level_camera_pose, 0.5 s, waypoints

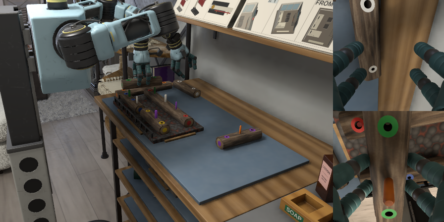R -101 444 1281, 1 100 -2, 31 -2 -95, 37, tips 18 -27 129, 19 26 130, -19 26 130, -19 -26 130. L 98 451 1454, 38 90 21, 76 -44 48, 56, tips 19 37 131, 19 -36 131, -19 -36 131, -19 36 131. Base. Camera 572, 0 41 91, 100 -1 0
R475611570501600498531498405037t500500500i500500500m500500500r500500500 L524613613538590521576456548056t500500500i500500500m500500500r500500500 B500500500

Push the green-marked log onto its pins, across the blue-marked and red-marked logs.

R475614570500600498532498405022t500532486i501452469m501452469r501548470
